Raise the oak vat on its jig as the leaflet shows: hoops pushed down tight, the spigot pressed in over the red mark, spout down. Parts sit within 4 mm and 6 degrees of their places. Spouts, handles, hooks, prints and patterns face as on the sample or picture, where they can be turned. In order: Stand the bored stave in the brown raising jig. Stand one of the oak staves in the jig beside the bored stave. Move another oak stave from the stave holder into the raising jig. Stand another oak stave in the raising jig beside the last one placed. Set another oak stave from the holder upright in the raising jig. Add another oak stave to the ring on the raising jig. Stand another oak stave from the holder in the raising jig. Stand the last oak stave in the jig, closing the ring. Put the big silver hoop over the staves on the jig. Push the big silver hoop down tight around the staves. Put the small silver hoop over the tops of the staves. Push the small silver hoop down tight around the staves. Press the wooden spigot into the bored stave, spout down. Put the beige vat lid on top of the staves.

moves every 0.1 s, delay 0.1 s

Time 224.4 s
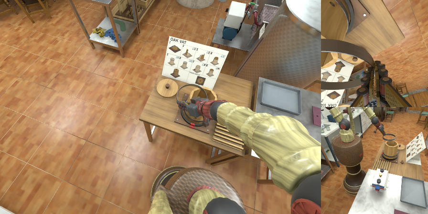C564 R531679341460576551416491447001e550547238

R537502510501504499500
R526501507500504499500
R514500503
hold
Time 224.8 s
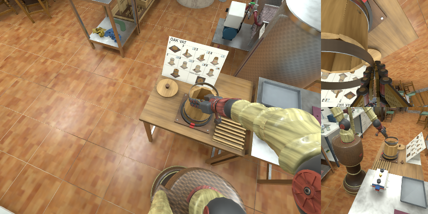C564 R544681345463576553413491452001e552549242

hold
hold
R503500500499500503500
R505504501497501506500
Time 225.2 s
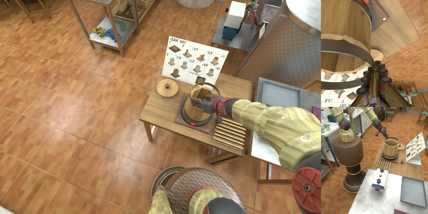C564 R545681345463577553413492452001e553549243

R505507502496501508500
R503507502497502507500
R501507499
R499507497501501500500
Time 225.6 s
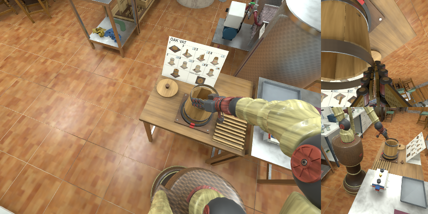C564 R546684346457575550413480455001e556551249

R498507497
R499506498
hold
R501501499
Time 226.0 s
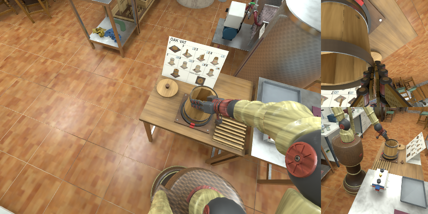C564 R546688346457575551413481455001e556553250

hold
hold
R500498498499500501510
hold
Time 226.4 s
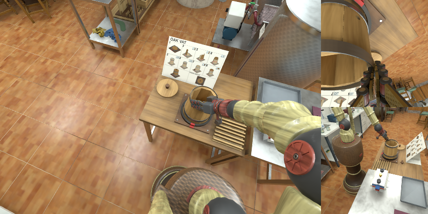C564 R546688346457575551413481455001e557553250

hold
hold
hold
hold
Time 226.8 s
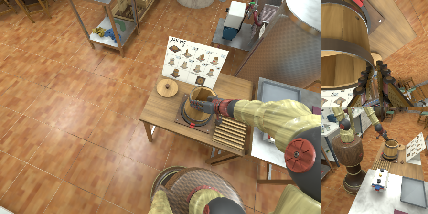C564 R546688346456575550413480455016e557553250

hold
hold
R501487497500501500484
R501477495500502499500
R500477486498508498500
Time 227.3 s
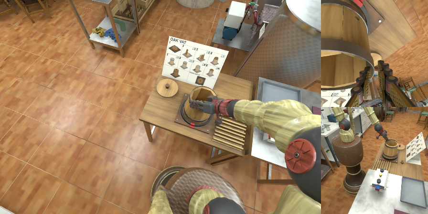C564 R546685346457575550413480456016e555550246

R499486477496514498500
R499492472496517498500
R500494471496518497500
R500495472495518497500
